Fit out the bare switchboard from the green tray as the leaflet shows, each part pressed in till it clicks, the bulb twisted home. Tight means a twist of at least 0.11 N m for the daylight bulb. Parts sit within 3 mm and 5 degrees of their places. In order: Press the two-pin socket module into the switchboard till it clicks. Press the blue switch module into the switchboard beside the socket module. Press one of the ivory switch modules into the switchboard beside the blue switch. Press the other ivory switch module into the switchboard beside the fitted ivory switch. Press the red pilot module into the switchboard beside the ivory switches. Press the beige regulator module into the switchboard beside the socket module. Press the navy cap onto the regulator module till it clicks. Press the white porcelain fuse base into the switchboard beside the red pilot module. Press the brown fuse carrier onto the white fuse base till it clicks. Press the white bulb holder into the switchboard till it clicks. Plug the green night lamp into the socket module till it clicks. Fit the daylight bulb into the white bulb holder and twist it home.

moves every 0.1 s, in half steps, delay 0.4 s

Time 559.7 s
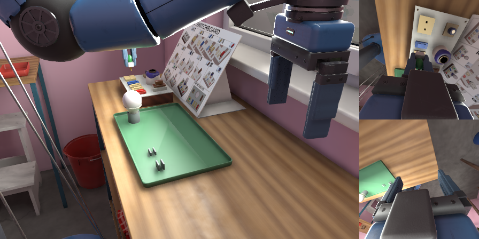C527 R535543339500600500515500401094e459509339 L446580528500600499593500536021e404520463

L499514504
hold
hold
hold
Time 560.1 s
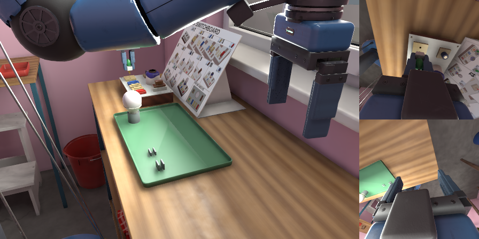C527 R535543339500600500515500401094e459509339 L443589539500600499593500536021e406518470

hold
L500502500
L500506500
L500508500498500499500
L500510500
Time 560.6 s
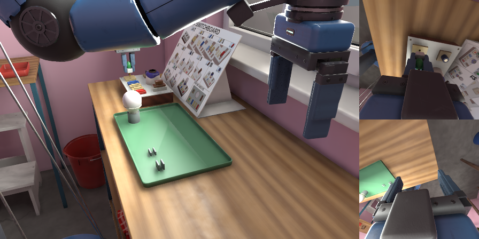C527 R535543339500600500515500401094e459509339 L443590539500600500593500536021e406518470

L500510500
L500510500
L500510500
L500512500
